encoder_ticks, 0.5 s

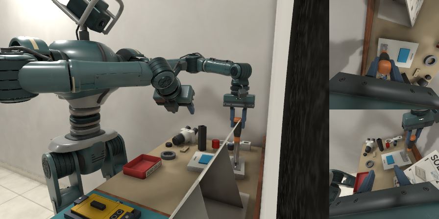R joints 83 25 -86 91 -56 51 -53, 438 89 295, -19 79 -59, 97 24 1, 54. L joints 94 46 -103 74 96 -82 -51, 552 314 211, 0 0 -100, -98 -18 0, 29. Torso joints 494. Base. Camera 793 -459 418, -61 77 -18, 79 62 -2
2997,2330,1064,3084,1407,2624,1447,54,3122,2567,880,2894,3138,1118,1463,29,494,0,0,2048

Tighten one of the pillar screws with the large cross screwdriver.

2997,2330,1064,3085,1407,2625,1448,54,3135,2564,858,2896,3150,1130,2150,1,493,0,0,2048
